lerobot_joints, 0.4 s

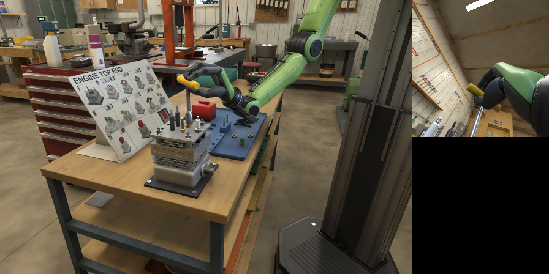R joints 19 0 40 68 -5, 634 -154 1087, 100 -5 0, 1 6 100, 13, tips 16 33 124, 22 62 125, 4 61 125, -13 61 121. Torso joints 924. Base. Camera 933 447 1240, -45 -79 -42, -87 50 -1
{"j1.pos": 19.3, "j2.pos": -0.3, "j3.pos": 39.9, "j4.pos": 67.6, "j5.pos": -4.9, "grip.pos": 14, "thumb_x.pos": 15.6, "thumb_y.pos": 33.2, "thumb_z.pos": 123.5, "index_x.pos": 21.9, "index_y.pos": 61.6, "index_z.pos": 124.9, "middle_x.pos": 4.1, "middle_y.pos": 61.3, "middle_z.pos": 124.9, "ring_x.pos": -12.7, "ring_y.pos": 60.7, "ring_z.pos": 121.5, "t1.pos": 923.5, "forward.pos": 0.0, "left.pos": 0.0, "turn_left.pos": 0.0}

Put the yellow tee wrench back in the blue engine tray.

{"j1.pos": 16.2, "j2.pos": -0.4, "j3.pos": 49.2, "j4.pos": 61.3, "j5.pos": -4.9, "grip.pos": 0, "thumb_x.pos": 18.2, "thumb_y.pos": 59.8, "thumb_z.pos": 111.8, "index_x.pos": 20.6, "index_y.pos": 45.0, "index_z.pos": 118.7, "middle_x.pos": 4.4, "middle_y.pos": 52.7, "middle_z.pos": 121.5, "ring_x.pos": -12.3, "ring_y.pos": 55.9, "ring_z.pos": 119.9, "t1.pos": 923.6, "forward.pos": 0.0, "left.pos": 0.0, "turn_left.pos": 0.0}
